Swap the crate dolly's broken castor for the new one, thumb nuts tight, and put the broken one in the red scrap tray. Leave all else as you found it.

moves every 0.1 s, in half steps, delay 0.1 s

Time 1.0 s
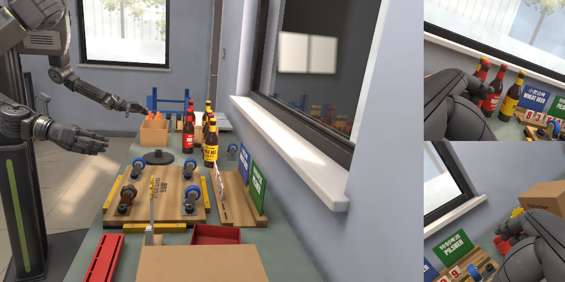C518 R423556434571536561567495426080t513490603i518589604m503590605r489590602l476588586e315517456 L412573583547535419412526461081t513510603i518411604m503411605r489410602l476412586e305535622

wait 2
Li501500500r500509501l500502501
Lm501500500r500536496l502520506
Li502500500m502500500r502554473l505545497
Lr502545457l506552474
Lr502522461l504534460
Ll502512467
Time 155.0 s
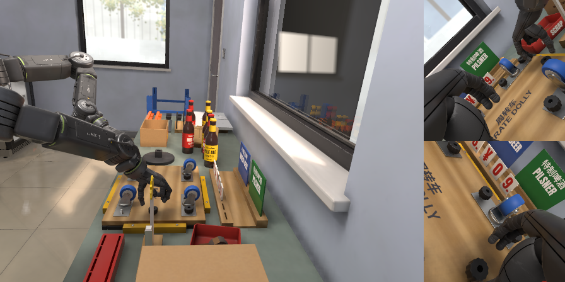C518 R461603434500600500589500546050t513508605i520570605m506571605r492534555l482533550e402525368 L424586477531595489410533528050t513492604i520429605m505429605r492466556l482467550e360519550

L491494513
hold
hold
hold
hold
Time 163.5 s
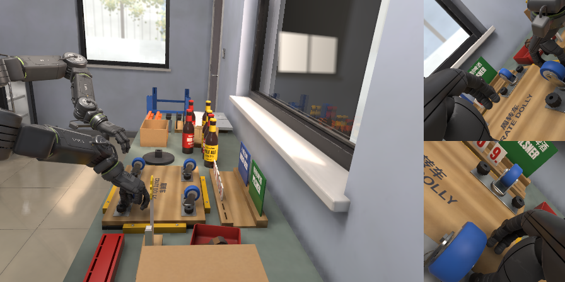C518 R447609434500600500599500511034t518517605i520564606m505564606r492534555l482533550e401533366 L421584481534593485415538537050t513492604i520429605m505429605r492466556l482467550e352520555

R486500467t492500499
R476502473t493495500
R469502486t495492501
R466502496t497488501
R469502510t500487502
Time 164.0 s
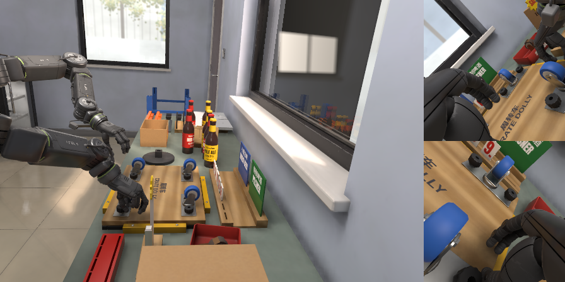C518 R446608429500600500599500510025t509526603i520564606m505564606r492534555l482533550e399532361 L421584480534593485415538537050t513492604i520429605m505429605r492466556l482467550e352520555

R473500522t502487501
R484498529t505490501
R496498534t508493501e510498533
R508498532t510498501e510498535
R520498523t509502501
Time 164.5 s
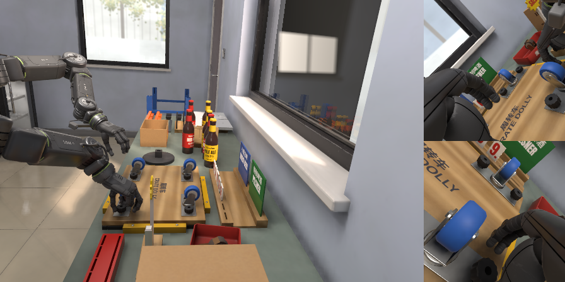C518 R441609432500600500599500511043t506508604i520564606m505564606r492534555l482533550e400533363 L421584480534593485415538537050t513492604i520429605m505429605r492466556l482467550e352520555

R527498510t506506501
R530500498t503507500
R525500486t500508500
R519500477t497509500
R510498467t495509500
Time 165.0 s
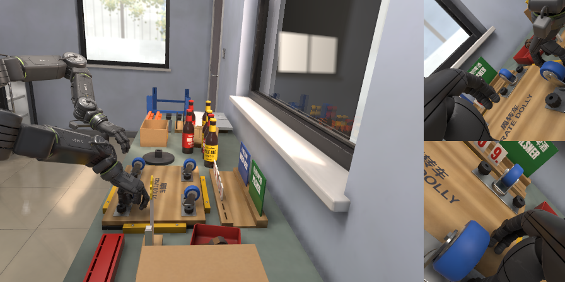C518 R446609435500600500599500511042t519509605i520564606m505564606r492534555l482533550e401533366 L421584480534593485415538537050t513492604i520429605m505429605r492466556l482467550e352520555

R500500464t492507499
R488500465t490502499
R476502471t488497500
R467502484t489492501
R464502496t493488502
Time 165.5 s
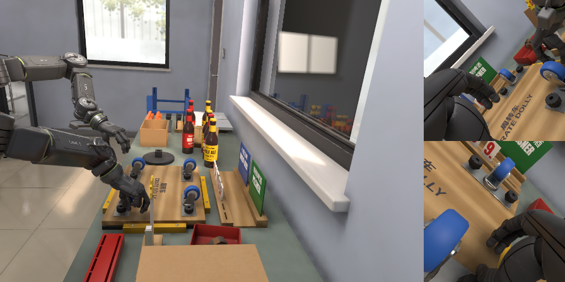C518 R447608430500600500599500510024t515527602i520564606m505564606r492534555l482533550e399533362 L422584480534593485415538537050t513492604i520429605m505429605r492466556l482467550e352520555

R467502510t497486501
R473502522t501487501e505500516
R486500529t504491501
R496498532t507494501
R508498528t508499501
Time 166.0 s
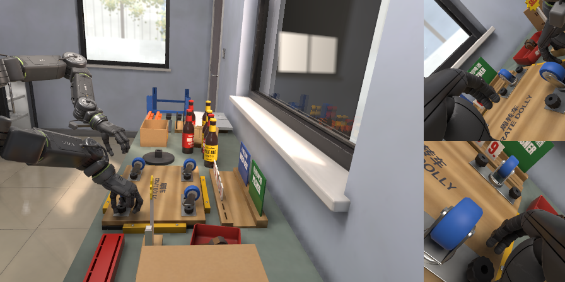C518 R442609431500600500599500511041t505510604i520564606m505564606r492534555l482533550e399533362 L421584480534593485415538537050t513492604i520429605m505429605r492466556l482467550e352520555

R518498523t509503501
R525500512t509507500
R530500500t506511500
R527498488t503513500
R523498476t499513499
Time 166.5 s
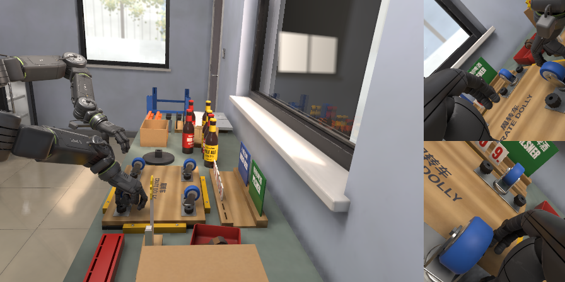C518 R445609435500600500599500511046t517505605i520564606m505564606r492534555l482533550e400534366 L421584480534593485415538537050t513492604i520429605m505429605r492466556l482467550e352520555

R510498469t497511499
R500500464t493509499
R486500467t491504500
R476500471t490499500
R469502484t491494501e495496482
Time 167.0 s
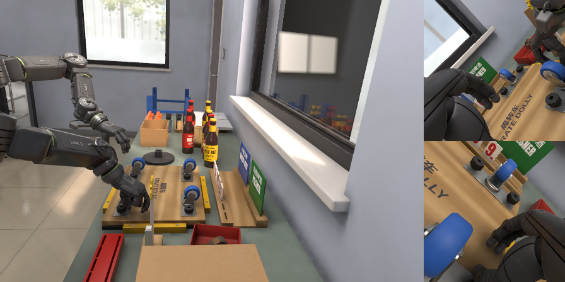C518 R448609431500600500599500510026t518525603i520564606m505564606r492534555l482533550e400533363 L421584480534593485415538537050t513492604i520429605m505429605r492466556l482467550e352520555

R466502496t493489502e497498492
R467502512t497486502e503498508
R469502520t500486502e503504512
R469500518t504487501e503504510
R467496512t508491501
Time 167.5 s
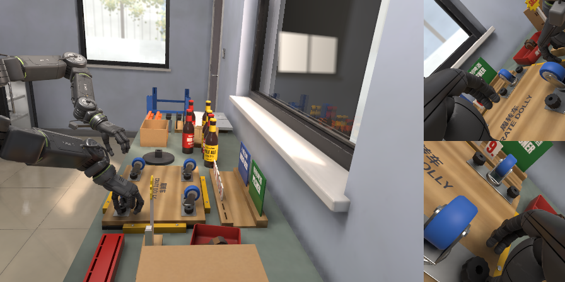C518 R442609430500600500599500510034t504517603i520564606m505564606r492534555l482533550e399533361 L421584480534593485415538537050t513492604i520429605m505429605r492466556l482467550e352520555

R474496506t508496501
Rt504502501
Rt502505500
hold
Rt500504500
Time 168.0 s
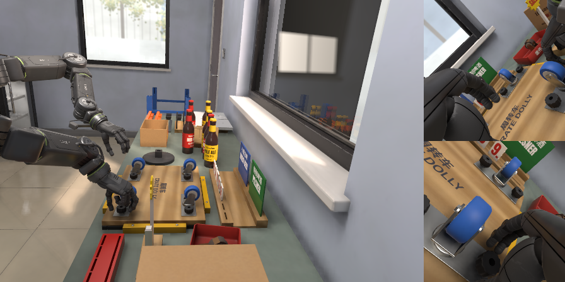C518 R438609431500600500599500511040t513511605i520564606m505564606r492534555l482533550e399533361 L421584480534593485415538537050t513492604i520429605m505429605r492466556l482467550e352520555

Rt500502500
hold
R508500499
R518502501
R521502511
R517502519
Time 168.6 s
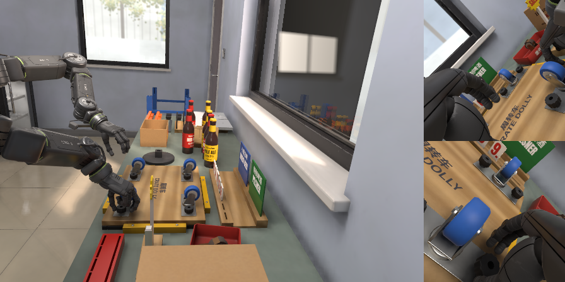C518 R440609432500600500599500511037t513514605i520564606m505564606r492534555l482533550e399533361 L421584480534593485415538537050t513492604i520429605m505429605r492466556l482467550e352520555

R519500521
R523500521t502506500
R529500510
R532500500t501511499
R529500486t499512499
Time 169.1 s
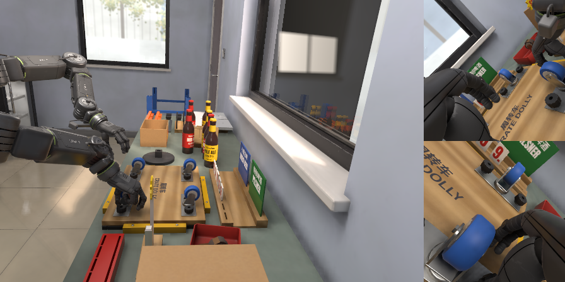C518 R444609435500600500599500511043t515508605i520564606m505564606r492534555l482533550e400534366 L421584480534593485415538537050t513492604i520429605m505429605r492466556l482467550e352520555

R522498475t496512499
R512498467t494508499e497492482
R500498464t492505499
R486500467t492500499
R476500473t493495500
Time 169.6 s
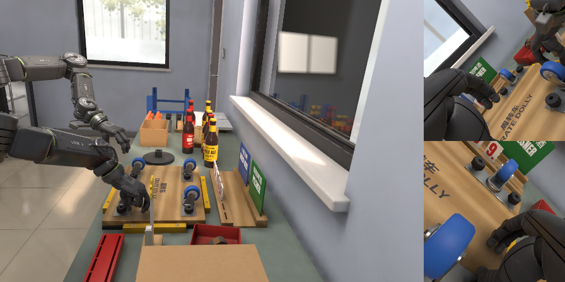C518 R448609431500600500599500510026t514525603i520564606m505564606r492534555l482533550e400533364 L421584480534593485415538537050t513492604i520429605m505429605r492466556l482467550e352520555

R469502486t495492501
R466500498t499489502
R469500512t501490501
R475500522t503490501
R486500529t506492501
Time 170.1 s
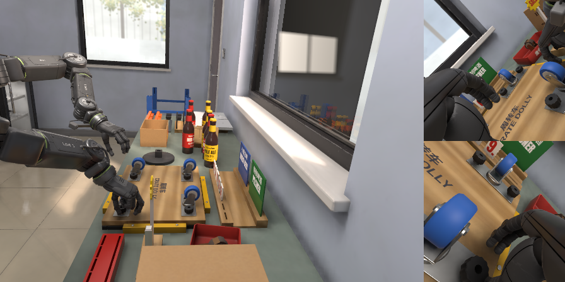C518 R443609429500600500599500511034t505517603i520564606m505564606r492534555l482533550e399533360 L421584480534593485415538537050t513492604i520429605m505429605r492466556l482467550e352520555

R496498532t508495501
R510498531t510499501
R520498525t510503501e508498530
R527498512t508507500
R530498500t504509500
